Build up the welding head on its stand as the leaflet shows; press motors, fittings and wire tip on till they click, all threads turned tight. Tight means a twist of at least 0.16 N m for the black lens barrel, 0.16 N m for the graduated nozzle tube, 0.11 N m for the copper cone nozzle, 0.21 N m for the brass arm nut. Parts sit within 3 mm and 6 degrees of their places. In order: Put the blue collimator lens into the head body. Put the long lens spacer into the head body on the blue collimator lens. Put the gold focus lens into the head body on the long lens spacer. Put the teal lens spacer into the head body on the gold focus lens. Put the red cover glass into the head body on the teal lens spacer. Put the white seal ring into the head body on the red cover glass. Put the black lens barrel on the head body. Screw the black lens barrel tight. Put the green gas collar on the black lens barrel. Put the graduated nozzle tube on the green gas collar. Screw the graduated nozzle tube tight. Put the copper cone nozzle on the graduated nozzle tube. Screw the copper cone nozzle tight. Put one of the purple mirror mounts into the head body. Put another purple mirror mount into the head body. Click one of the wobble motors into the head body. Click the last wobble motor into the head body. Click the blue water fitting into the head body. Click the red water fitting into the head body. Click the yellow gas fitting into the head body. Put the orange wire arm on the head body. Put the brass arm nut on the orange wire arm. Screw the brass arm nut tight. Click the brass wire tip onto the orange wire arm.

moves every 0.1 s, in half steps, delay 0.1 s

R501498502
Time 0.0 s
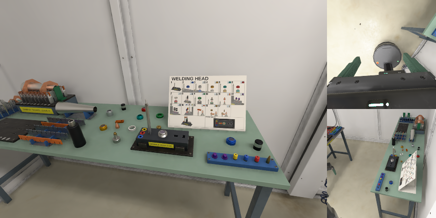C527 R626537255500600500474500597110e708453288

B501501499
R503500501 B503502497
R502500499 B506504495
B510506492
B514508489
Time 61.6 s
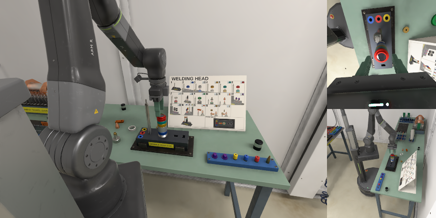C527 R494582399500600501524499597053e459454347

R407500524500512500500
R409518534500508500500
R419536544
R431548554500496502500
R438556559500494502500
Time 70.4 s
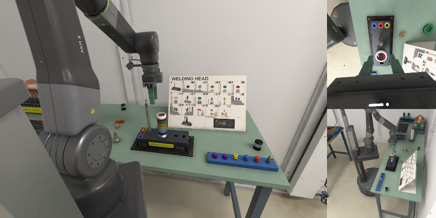C527 R487567401501600500514500599042e455452338

R402468509498478502500
R393488506498476502500
R391504503500476502500
R392514498500476502500
R394520498500476502500
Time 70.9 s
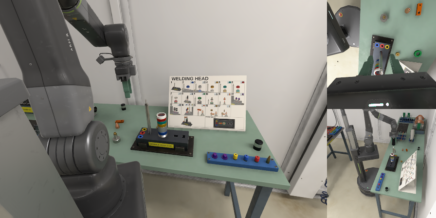C527 R460562404501600500493500600042e449450328

R392520498500476502500
R392518498500476502500
R392516498500474502500
R392516500500474502500
R392516500498474500500
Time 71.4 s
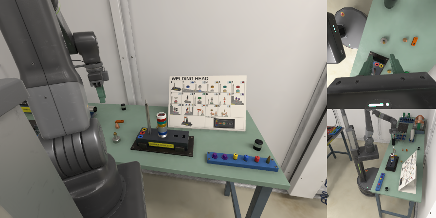C527 R430566404501600500469500595042e444451331

R392518498498474500500
R392522498500474502500
R396530499500476502500
R398536501500476502500
R411542501500478502500
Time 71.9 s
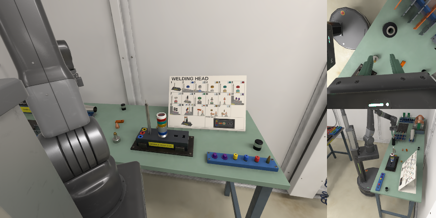C527 R401572405501600500448501585042e433453340

R429548499500482502500
R453544499500488502500
R480534500
R496520499
R502508500
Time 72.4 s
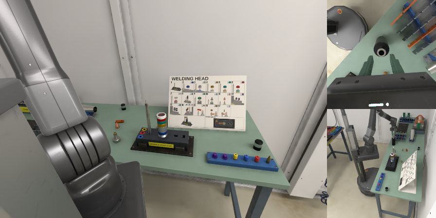C527 R387583405501600500438500578042e420459349

hold
hold
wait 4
R504498499
hold
hold
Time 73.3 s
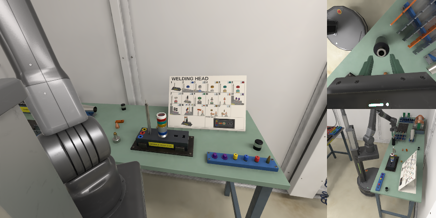C527 R387583405500600500438500578042e420459349

hold
R500510498
R500522498
R500532498
R502538498
R502540500
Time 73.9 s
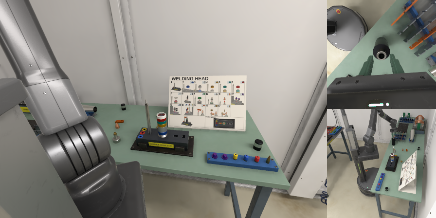C527 R387589405500600500438500578042e417460351

R500534500
R502522500
R502512498
R502506498
hold
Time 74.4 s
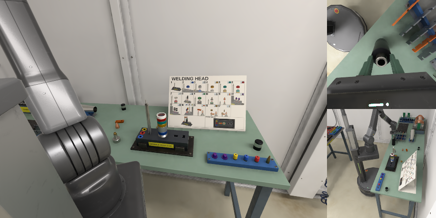C527 R387596405500600500438500578042e413463356

hold
R502498500500500500474
hold
hold
hold
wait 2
